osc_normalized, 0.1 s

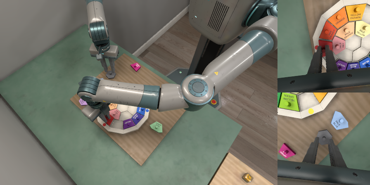R 592 -201 58, 0 0 -100, 68 -73 0, 30. L 757 27 62, 0 1 -100, -97 -24 0, 10. Base. Camera 796 368 808, -28 -41 -87, -80 61 -3

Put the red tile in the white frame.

[0.000, 0.000, 0.000, 0.000, 0.000, 0.000, 0.54, -0.001, 0.004, 0.000, 0.000, 0.000, 0.000, 0.99, 0.000, 0.000, 0.000]
